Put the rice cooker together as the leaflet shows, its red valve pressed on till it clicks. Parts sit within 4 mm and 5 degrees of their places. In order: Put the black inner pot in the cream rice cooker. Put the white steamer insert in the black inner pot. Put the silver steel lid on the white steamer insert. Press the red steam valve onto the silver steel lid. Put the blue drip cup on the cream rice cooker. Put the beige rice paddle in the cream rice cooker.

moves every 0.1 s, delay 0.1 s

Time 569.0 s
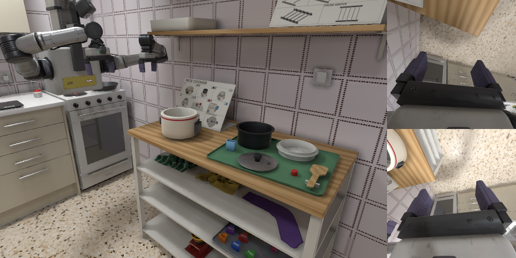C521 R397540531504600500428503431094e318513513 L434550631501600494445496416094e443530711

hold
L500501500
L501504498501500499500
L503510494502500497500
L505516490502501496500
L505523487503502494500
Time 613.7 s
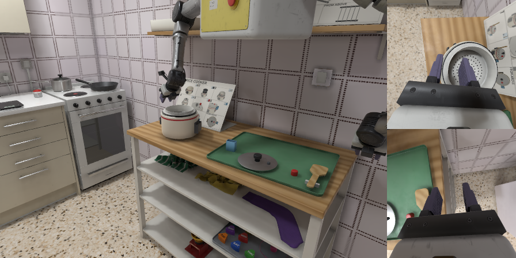C521 R659598440545571554577501436045e639521346 L466580568462571560584500554040e492474575

hold
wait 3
R500498500 L500498500
R500491500e501491500 L500492500e501492500
R500483500e500482500 L500483500e500483500
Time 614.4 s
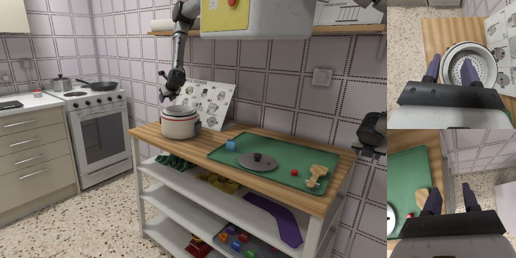C521 R659597440545571554577501436045e639521346 L466579568462571560584500554045e492473575

R501476500e500476500 L501476501e500476500
R500474500e501475499 L499473500e501474501
R500474500e501476499 L500474500e501475501
R500477500e500478500 L501477500e500478500
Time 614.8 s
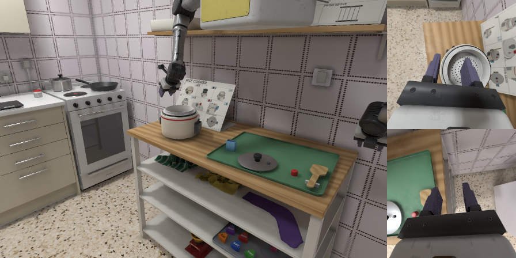C521 R659588440545571554577501436045e640512345 L466570568462571560584500554045e493464575

R500484500e498481502 L500483500e499483499
R499492500 L499492500
hold
hold
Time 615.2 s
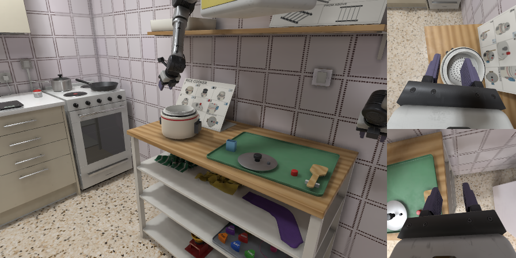C521 R659581440545571554577501436045e639504346 L466563568462571560584500554045e493458575

hold
hold
L504502496500497500500
L509504492500492500500
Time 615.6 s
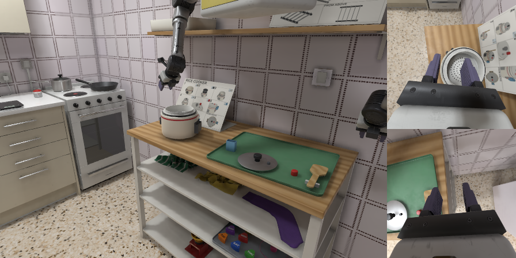C521 R659581440545571554577501436045e639504346 L466563568462571560584500554045e493457575

L516508487500487499500
L520510484501483499500
L523512481501481499500
L525513479500479499500
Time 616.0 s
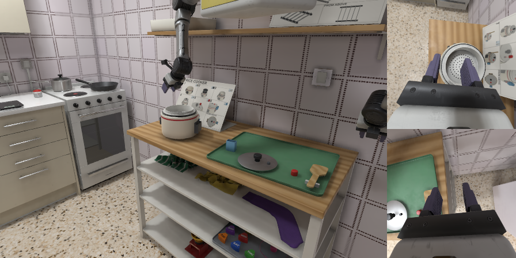C521 R659581440545571554577501436045e639504346 L473567562451571551571498570045e493462575

L525513478500478499500
L525513478500478500500
L526513478500478500500
L527513478500478499503
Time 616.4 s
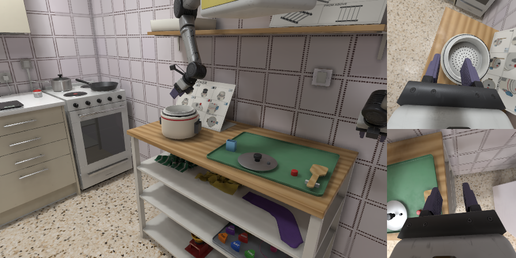C521 R659581440545571554577501436045e639504346 L483572553438571534546498589045e495469574

L526513478501478499500
L526513478501478499500
L527513478500478499500
L527513478500478499504
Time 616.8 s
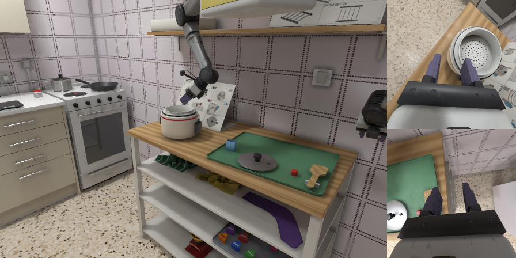C521 R659581440545571554577501436045e639504346 L494578543432572513515496599047e497478572

L527513478500478499500
L527513478500479499500
L528513478501479499500
L528514478501478499500
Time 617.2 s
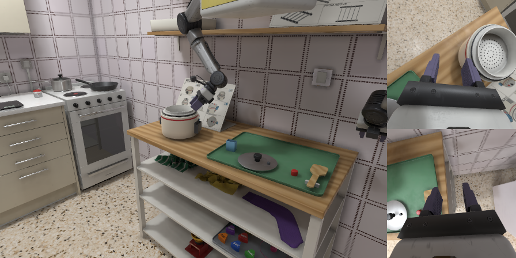C521 R659581440545571554577501436045e639504346 L504582535431572494487496599049e499484571

L528513478500478499500
L528513479500478498503
L529513478500478498500
L528513478500479499500
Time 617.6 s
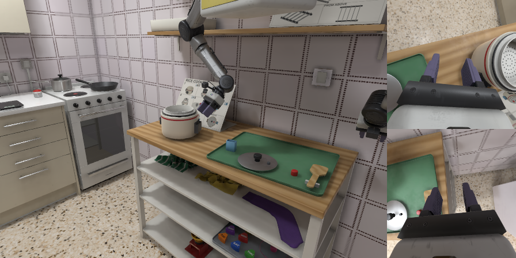C521 R659581440545571554577501436045e639504346 L517589525439574471453496588049e502493567

L529513478501478499500
L529513479501478499504
L529513479500478499500
L530513479500478499500
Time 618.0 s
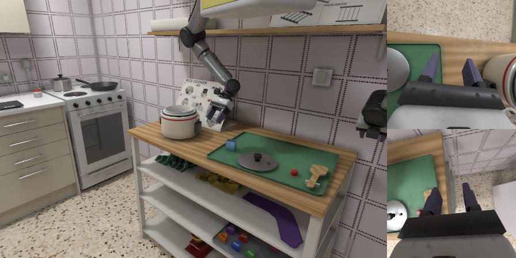C521 R659581440545571554577501436045e639504346 L530594516452575454428496569053e504500563

L529513479500478499500
L529513479501478498500
L530513479501478498500
L531513479500478499503
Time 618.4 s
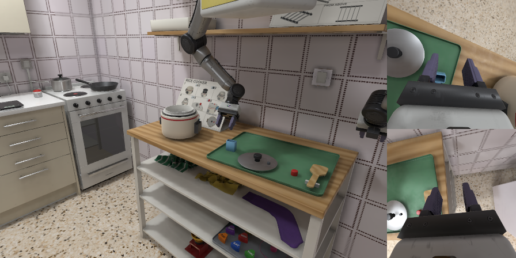C521 R659581440545571554577501436045e639504346 L542600507470576442410497543053e504507557

L530513480500479499500
L529513480501479499500
L529513481501478499500
L531513481501478499500
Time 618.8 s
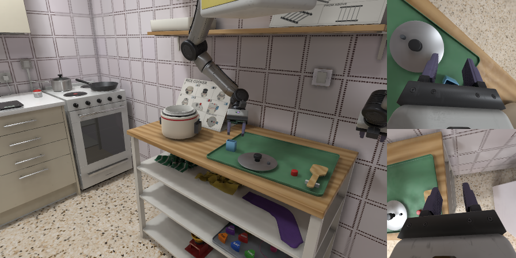C521 R659581440545571554577501436045e639504346 L553605499487576436401497517053e505513552

L530513481500478498500
L530512481500478498500
L527512483501480499500
L525510485501482499500
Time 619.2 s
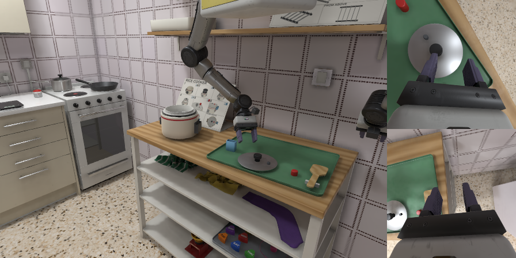C521 R659581440545571554577501436045e639504346 L565610491509576436401499485056e505520544

L519508488500486499500
L512505492500490499500
L507503496501495500500
L504502498501497500500
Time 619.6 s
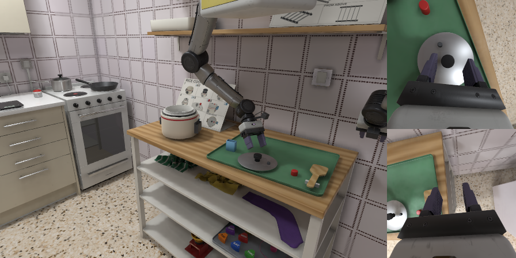C521 R659581439545571554577501436045e639504346 L574614486523576440407500464056e506525537

hold
hold
hold
L500500500
hold
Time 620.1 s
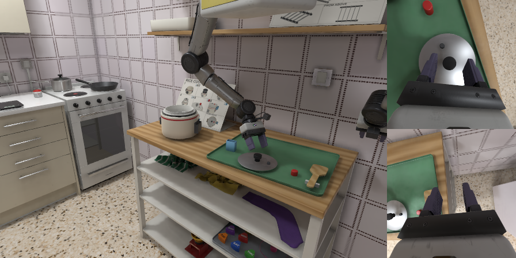C521 R659581440545571554577501436045e639504345 L575614485525577441408500462056e506526535

hold
L502506495500501500500
L504513491
L504520491
L502523496
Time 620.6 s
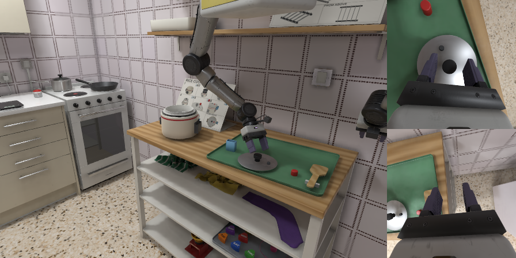C521 R659581439545571554577501436045e639504345 L576619482524577441407500463056e508529532

L500520499
L500514500
L500507500
hold
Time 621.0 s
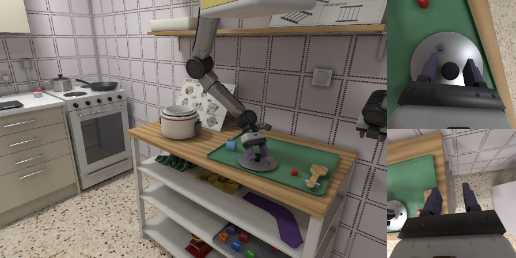C521 R659581439545571554577501436045e639504346 L576625482524577441407500463056e511531528

hold
L500500500500500500460
L500500500500500500460
L500500500500500500460
hold
L500500500500500500460
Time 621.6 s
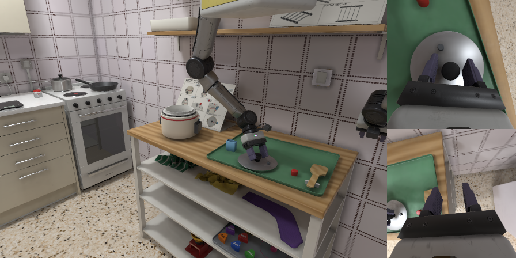C521 R659581440545571554577501436045e639504345 L576625482524577441407500463049e511531528

L500500500500500500460
L500500500500500500464
hold
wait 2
L500491500
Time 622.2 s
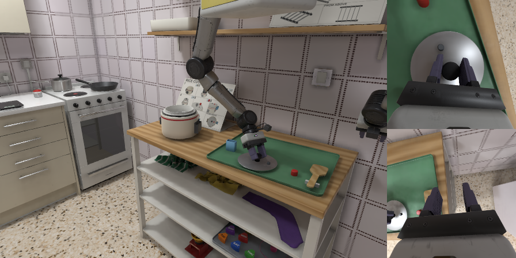C521 R659581440545571554577501436045e639504345 L576625482524577441407500463035e511531528

L499480500500501500500
L496467504500503500500
L492459508499506500500
L484461515499513500500
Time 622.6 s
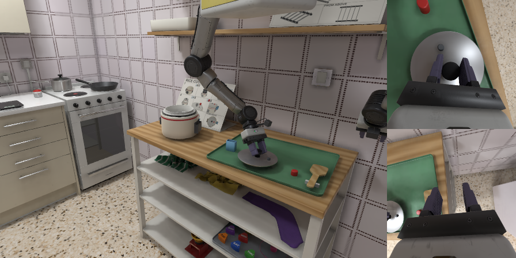C521 R659581439545571554577501436045e639504345 L576618482523577440407500464035e508528533

L477469520500519500500
L473477524500522500500
L472481525499522500500
L472483525499523500500
